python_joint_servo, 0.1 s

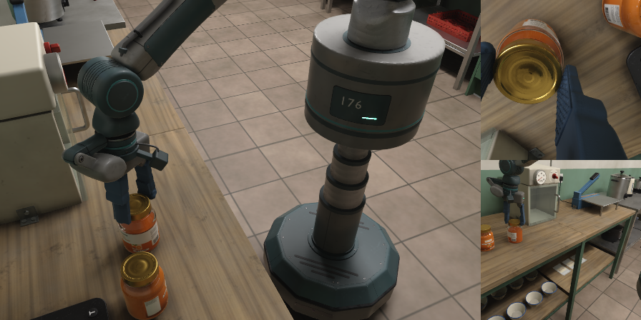R joints 26 69 51 3 53 66, 725 -332 108, 13 -2 -99, 99 -6 13, 59. Torso joints 290. Camera 1130 57 659, -72 -29 -63, -37 93 0
arm.servo_j([0.458, 1.201, 0.885, 0.044, 0.931, 1.153])
arm.gripper.move(0.059)
torso.move(0.290)

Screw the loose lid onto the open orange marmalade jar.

arm.servo_j([0.459, 1.204, 0.919, -0.018, 0.871, 1.621])
arm.gripper.move(0.050)
